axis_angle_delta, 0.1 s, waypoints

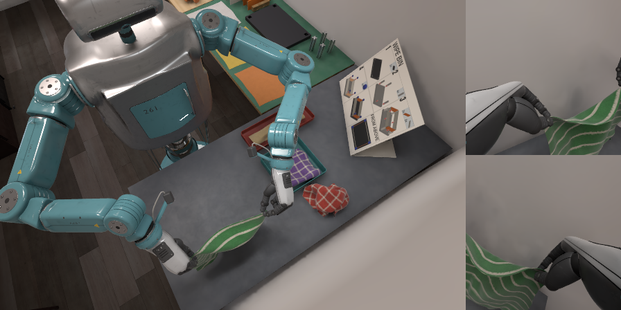R 602 -136 1070, 10 23 -97, 99 2 10, 0, tips 15 40 123, 17 54 124, 7 45 63. L 601 99 1057, 9 -59 -81, -99 0 -10, 0, tips 16 -39 124, 17 -52 124, 6 -45 63. Base. Camera 719 -42 1781, -40 19 -90, 52 86 -5

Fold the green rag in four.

right position: 0.7 -0.3 -0.7; rotation: -0.86 -0.35 -0.36 1.3; thumb: 0.3 2.2 -1.0; index: 0.4 -2.1 -1.0; middle: 0.0 0.0 0.0
left position: 0.8 0.2 0.6; rotation: 0.95 0.02 0.32 3.7; thumb: 0.2 -2.5 -1.1; index: 0.3 2.1 -1.1; middle: 0.0 0.0 0.0
base: 0.1 0.0 0.0
